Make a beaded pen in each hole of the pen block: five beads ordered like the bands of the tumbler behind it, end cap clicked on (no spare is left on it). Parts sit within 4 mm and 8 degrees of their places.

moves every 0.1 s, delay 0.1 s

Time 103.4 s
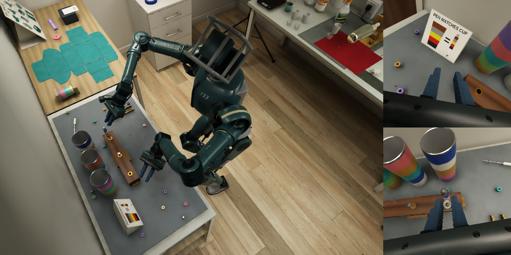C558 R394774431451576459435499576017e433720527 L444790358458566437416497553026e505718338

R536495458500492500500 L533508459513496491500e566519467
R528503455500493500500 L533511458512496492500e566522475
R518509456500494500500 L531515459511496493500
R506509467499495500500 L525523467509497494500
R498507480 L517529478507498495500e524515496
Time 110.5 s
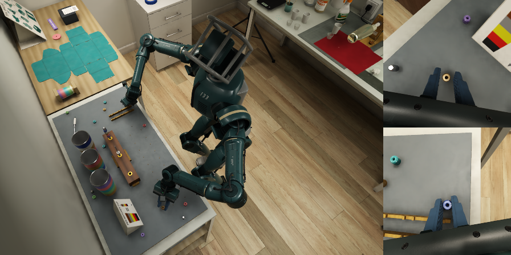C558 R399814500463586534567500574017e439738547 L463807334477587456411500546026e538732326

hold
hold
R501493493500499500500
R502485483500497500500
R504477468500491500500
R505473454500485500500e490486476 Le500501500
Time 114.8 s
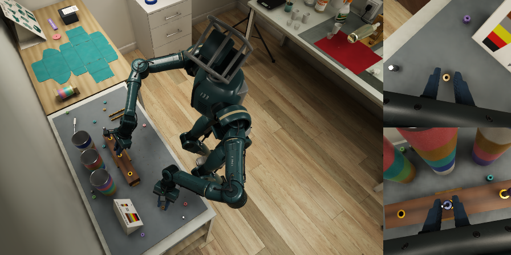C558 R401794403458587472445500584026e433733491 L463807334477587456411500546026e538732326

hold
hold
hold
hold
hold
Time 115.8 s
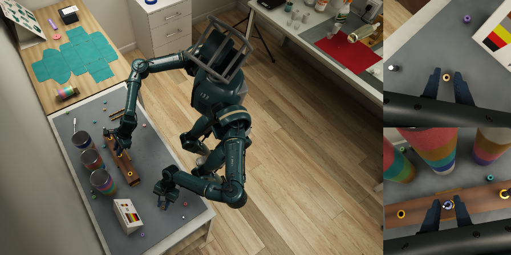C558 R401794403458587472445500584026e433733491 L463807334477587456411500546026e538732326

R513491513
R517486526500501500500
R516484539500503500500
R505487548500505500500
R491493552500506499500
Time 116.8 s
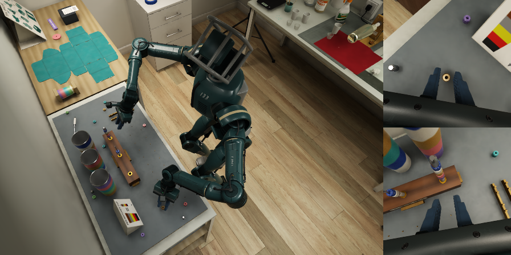C558 R396788444454587480460500592026e433728530 L463807334477587456411500546026e538732326

R470508546500509500500
R470509547501510500500e508502525
R471510547501510500500
R471510546500509500500
R472512547500509500500
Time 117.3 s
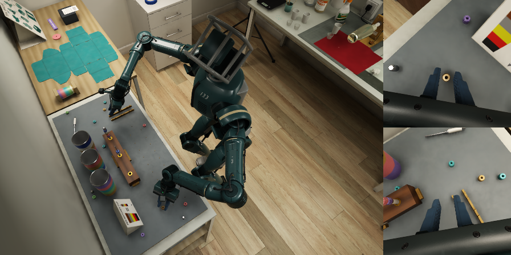C558 R380793470452587489477500597026e437731545 L463807334477587456411500546026e538732326

R472513546500508500500
R472515545500507500500e506505512
R473518542500507500500
R476518538500506501500
R484518526500504500500
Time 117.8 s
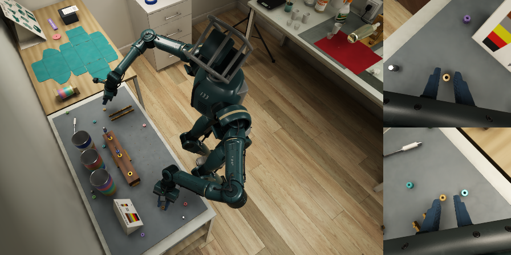C558 R367801493451587495490500600026e440734551 L463807334477587456411500546026e538732326

R492515513500502500500
R497508504
hold
R500500500
hold
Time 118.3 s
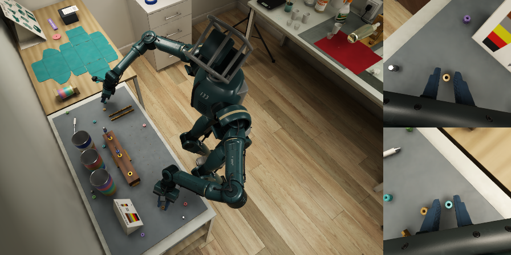C558 R362807501450587497494500600026e441737551 L463807334477587456411500546026e538732326

R500501500
R500506499
R500512499
R501515500501501500500
R500514501
R500509500
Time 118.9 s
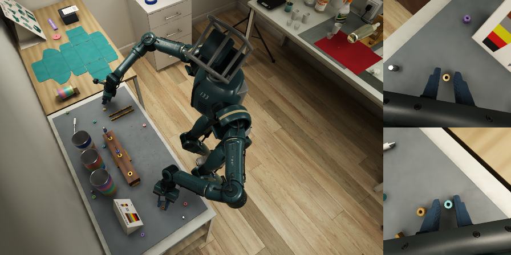C558 R362813501450587498495500600026e440739550 L463807334477587456411500546026e538732326

R500505500
hold
hold
R500500500500500501474
hold
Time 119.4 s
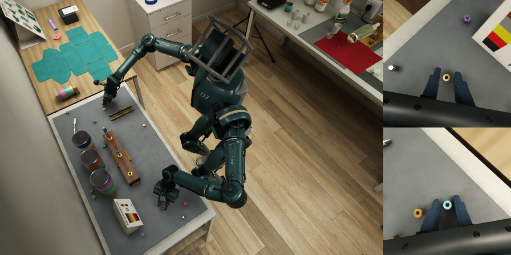C558 R362814501450587498495500600026e440740550 L463807334477587456411500546026e538732326

hold
hold
hold
hold
R503494495
R506487488500499500500
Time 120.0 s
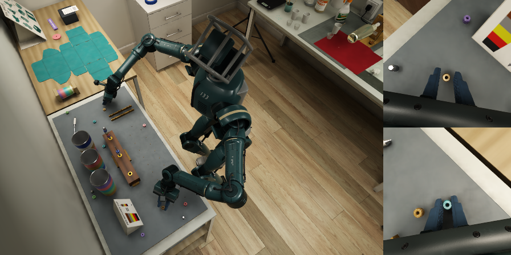C558 R362814501450586498495499600017e440740550 L463807334477587456411500546026e538732326

R512481475500496500500
R519479464500493499500e496487494
R521478459500491499500
R522479457500490500500
R522480456500489500500
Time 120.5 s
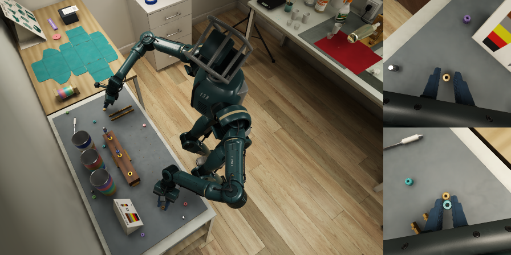C558 R370804486451587493486500599017e439735547 L463807334477587456411500546026e538732326

R522481456500488500500
R522482456500488500500
R522483455500488499500e493491481
R522483456500487499500e493488478
R521483456499487500500
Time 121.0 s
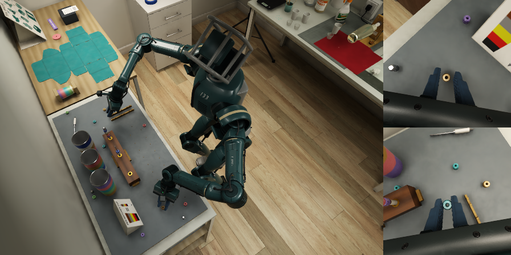C558 R382794461453587483464500593017e435731538 L463807334477587456411500546026e538732326

R521484456499487500500
R521483455500487500500
R521483455500487500500
R522484454500488500500
R521485454500489500500e498490468
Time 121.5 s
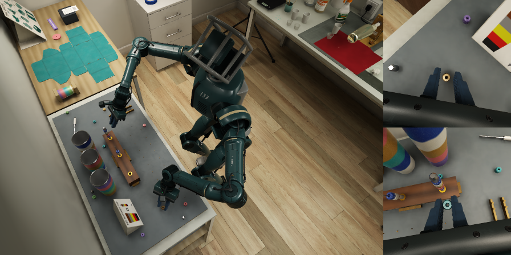C558 R395783434460587470440500580017e431726521 L463807334477587456411500546026e538732326

R521485454499489500500
R519486456499490500500
R516489459500492500500
R509493469500495500500
R504496480499497500500
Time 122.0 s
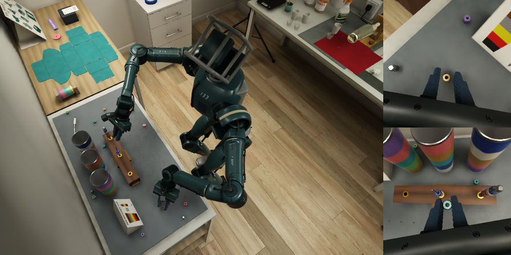C558 R404777412466587464428500569017e431723506 L463807334477587456411500546026e538732326

R501499491
hold
R499500500500500500500
hold
hold
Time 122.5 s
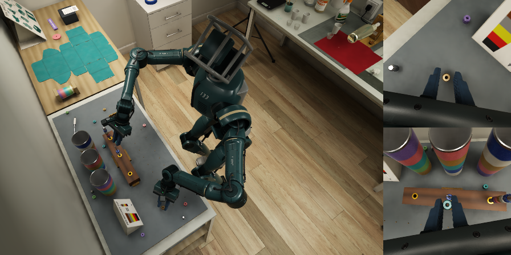C558 R405776406467586462426501567017e432724501 L463807334477587456411500546026e538732326

R497501496 L499503500500499500500
R493502492 L499506500
R493503492 L499507501
R495503494 L500506501
R497504497 L500506501
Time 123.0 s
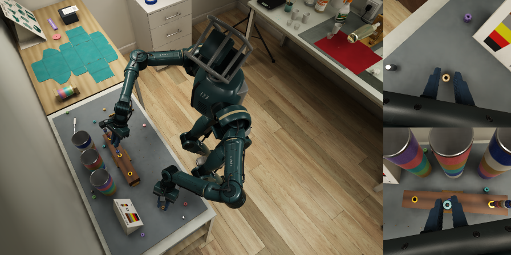C558 R402777404467587462426501567017e432725498 L463809334478587456411500545026e537732326

R499507499 L500507500
R500511500 L500507500
R500513500 L500506500
R500516499 L499506500
R500520499 L499505500
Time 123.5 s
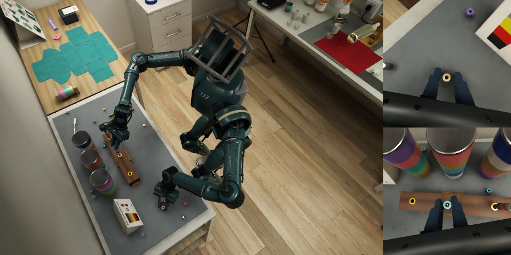C558 R402782403467586462426501567017e432728497 L463813335478587456411500545026e535734326

R500520500 L500503500
R500517500 L500502500
R501511500
R500505500 L500501500
hold
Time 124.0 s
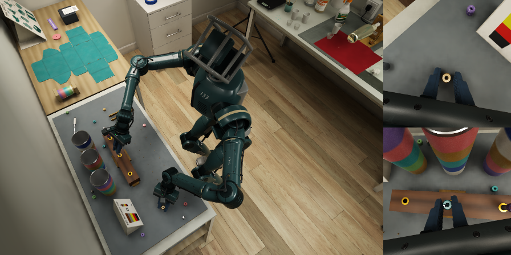C558 R402791403467586462426501567017e432732496 L463814335478587456411500545026e534734326

hold
R500500500500500500510 L500500500500500500474
hold
hold
hold
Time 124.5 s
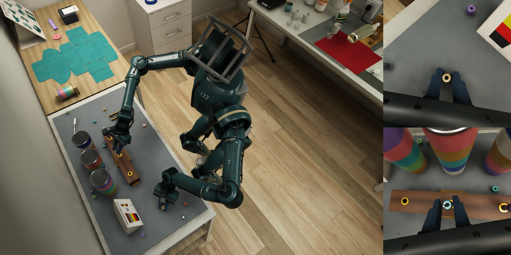C558 R402791403467586462426500567027e432732496 L463814335478587455411500545017e534734326

hold
hold
hold
R502499503 L497494505
R505497508 L493487511
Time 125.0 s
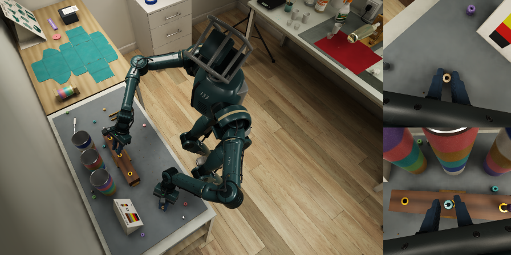C558 R402791403467586462426501567027e432732496 L463814335478587455411500545016e534734326

R509497515 L484480521500504500500e483491503
R512498522 L476476531500508500500e476487504
R514500528 L473476536500510500500e469487508
R516503531 L472477538500512500500
R516505532e499497530 L471478538500513500500
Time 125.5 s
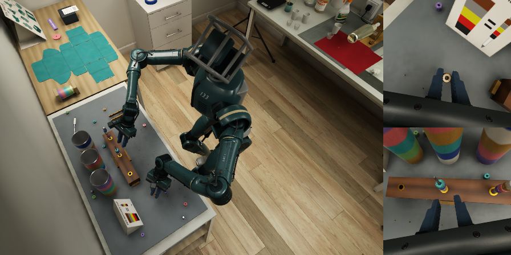C558 R409790416466586462426501567027e430730510 L450801352471587459419500558016e521728330

R515506532501500500500e501495529 L471479537500513500500
R515508532 L470480537500514501500
R514509532 L471481537500515500500e473488515
R514508532 L470479537500514500500
R515511532 L470481537500514500500
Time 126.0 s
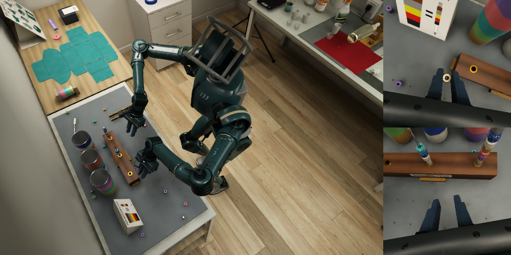C558 R417793432466586462426500567027e431729523 L435791371462587467435500576016e508723336

R514512531 L470483537501514500500
R513512531 L470482537501514501500
R513514531 L469482538500514501500e475490523
R513515529 L468482538500513500500
R511515524 L468483535500511500500
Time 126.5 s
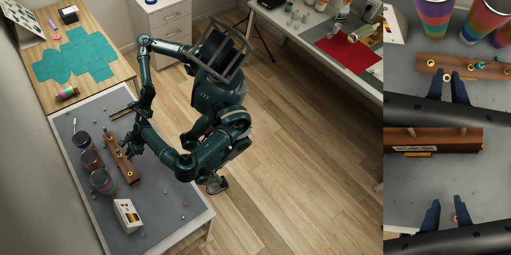C558 R425800449466586462426500567027e435733540 L418781392455587478457500590016e493718347

R508514518 L470487531500509501500
R505512511 L476492521500506501500
R502508505 L484496511500504500500
R501504501 L492498504
hold
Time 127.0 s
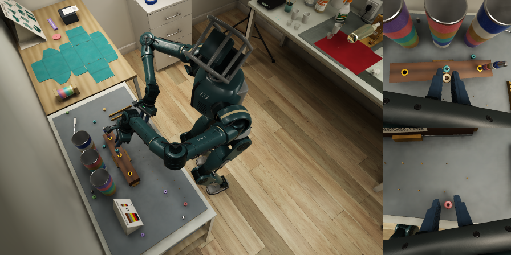C558 R428806456466586463426500567027e439737548 L405775404453587484469500595016e483717359

hold
R500503500 L495502498
R500507500 L489504496
R500508500 L489504497
R500507499501500500500 L491504498
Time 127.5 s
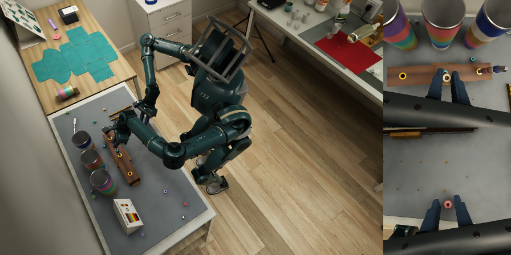C558 R428809456466587463426500567027e439738547 L402777403453587484469500595016e482718360

R501507500 L495505499
R500508500 L499507499
R499508500e499501499 L500511500
R500507500 L500516499
R501505500 L500519499
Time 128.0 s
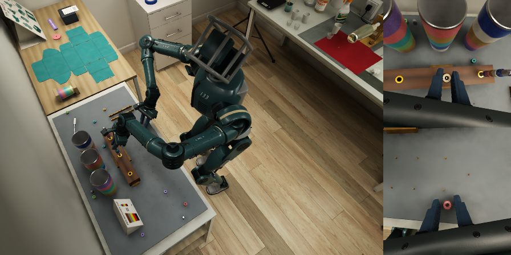C558 R428812456466587464426500567027e438740546 L400781403453587484469501595016e481720361

R501503500 L501518500
R500501500 L501513500
R500501500
L500501500
hold
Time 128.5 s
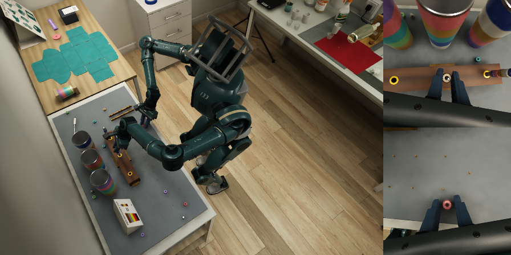C558 R428814456467587464426500567027e438740546 L401787402452586484469500595016e480723361

R500500500500500500473 L500501500500500500510
hold
hold
hold
hold
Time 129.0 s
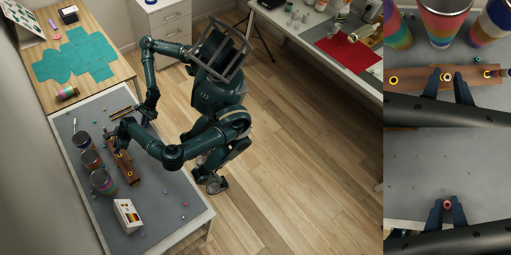C558 R428814456467587464426500567017e438740546 L401788402452586484469500595026e480724361

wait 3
L505495501
R499498499 L510489503
R498492496 L515478504500501500500e509484493
R496484490 L517468501500503500500e513479490
R492474479 L513462492500504500500e516482486
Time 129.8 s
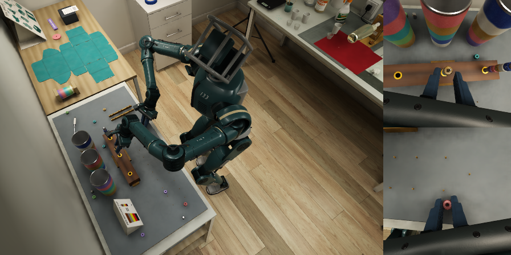C558 R428811455467587463426500567017e437739544 L406781404452586485470500595026e484718357

R487467468 L506463482501505500500e519485483
R484466462 L502471471501506500500
R483466460 L500479463500507500500
R482467459499500500500e493482465 L499486458500507500500
R482469459e495483464 L499492456500507500500
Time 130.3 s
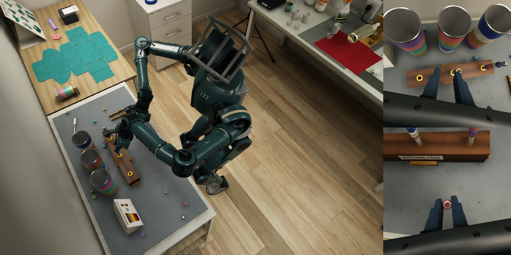C558 R421796438467587464426499567017e433731531 L408765391451586490480500598026e493713349

R481471458e497485463 L499495455500506500500
R481472457 L499498456500506500500
R481474458 L499500458500505500500
R481478461 L500501463500504500500
R485486471 L500501474500503500500
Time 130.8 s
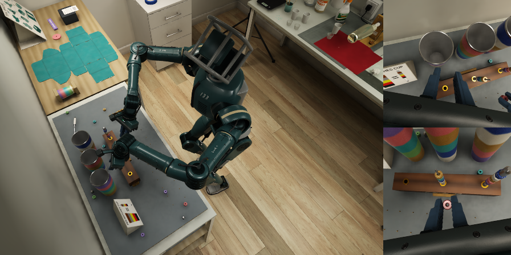C558 R409779413467587463426500567017e432723505 L408763365450587496492499600026e505718338

R490494483 L499501485
R494498492 L499501493
R498500498499500500500 L500500498
hold
hold
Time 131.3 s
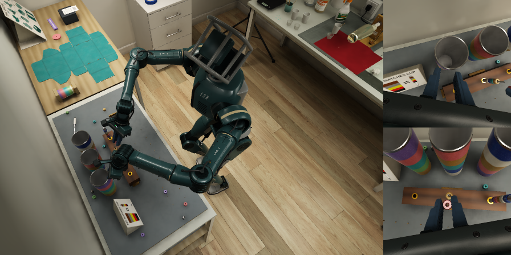C558 R405776406467587463426500567017e432723500 L408763359450587498494499600026e507719337

hold
hold
hold
L500500501
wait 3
R495501497
R490502493
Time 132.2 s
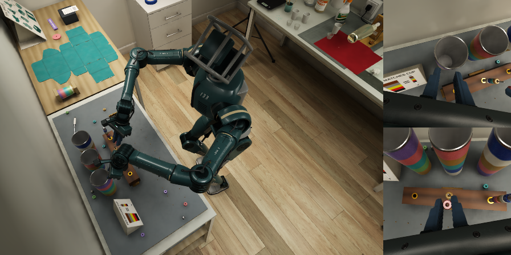C558 R404776406467587463426500567017e432723500 L408763359450587497494499600026e506719337

R490502492
R493502494
R496504497
R499507499
R500509500
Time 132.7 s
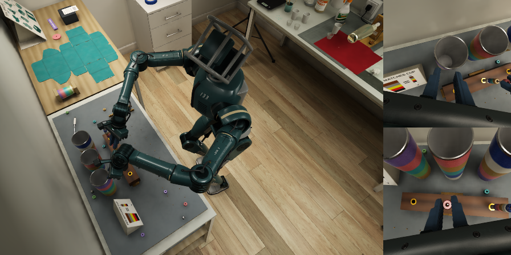C558 R401778403467587463426500567017e432725497 L408763359450587497494499600026e506719337

R501510499
R502511499
R502511500
R501508500
R501504500500500500510
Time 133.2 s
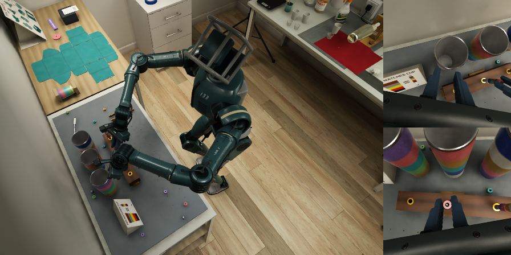C558 R402784403467587463426500567017e432728496 L408763359450587497494499600026e506719337

hold
hold
hold
hold
hold
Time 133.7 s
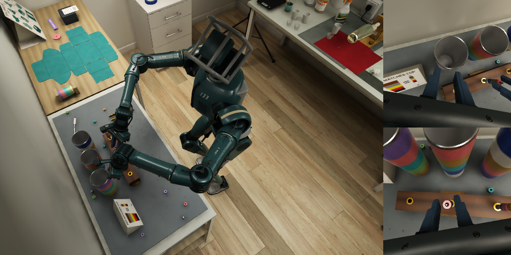C558 R402784403467587463426500567027e432728496 L408763359450587497494499600026e506719337

R499491501
R496480503500501500500
R487468510499506502500
R475463517498512504500
R464469526498518505500
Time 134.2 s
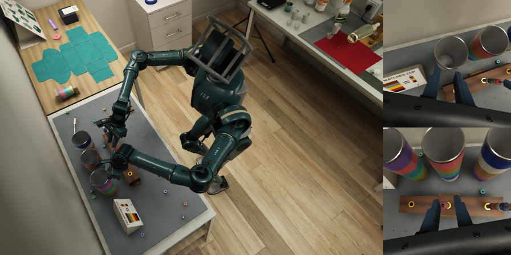C558 R396772407461585465432499574027e432722499 L408763359450587497494499600026e506719337

R457478532498522506500
R454486535497524507500
R453490536497525508500e500494508
R454493537497525508500e500495504
R454495537497525507500
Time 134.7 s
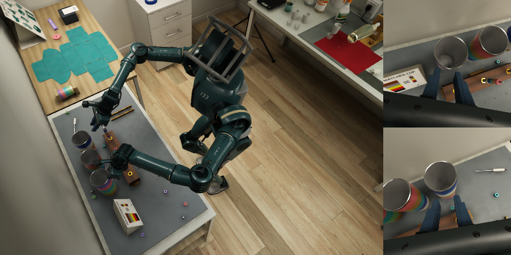C558 R371764426438577484472497596027e432718505 L408763359450587497494499600026e506719337

R455496536497522507500
R459497533498519506500 L499500500
R470499525499513504500
R482500515499507502500
R491500507
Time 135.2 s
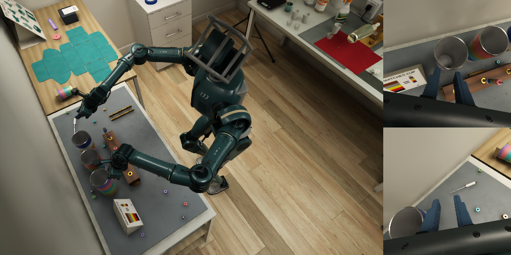C558 R353763441430571501501500600027e432720503 L407763359450587497494499600026e506719337

hold
hold
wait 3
R500499499
hold
hold
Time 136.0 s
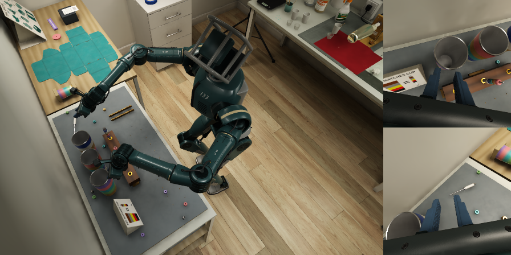C558 R351763442429571502502500600027e432720503 L407763359450587497494499600026e506719337

hold
B500499503
B499495510
B499490521
B498485533
B498480543
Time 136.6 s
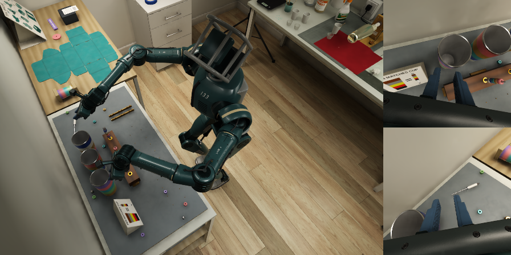C558 R352763438429571499499500600027e430720502 L410763357450587496490499600026e510719338

B498476552
B498473560
B498470566
B498467572
B498466575
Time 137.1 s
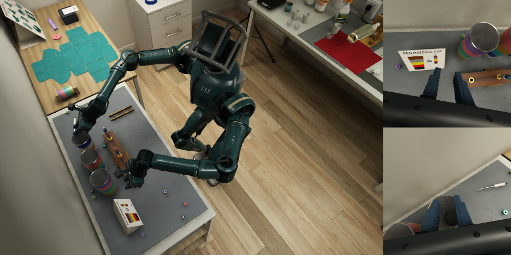C558 R358763410432571483476500597027e418720489 L434763345452587484467499594026e538719352

B498465577
B499465577
B499466575
B498468571
B498470565
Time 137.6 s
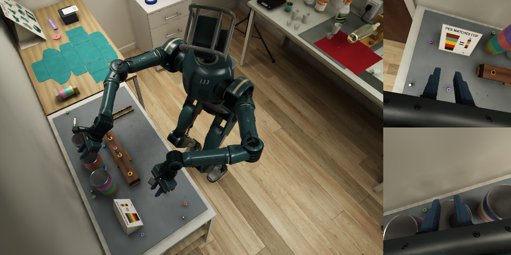C558 R374763378440571464449500586027e409720471 L466763338459587471441499581026e563719374

B498473559
B498477551
B498481542
B499486532
B499491521
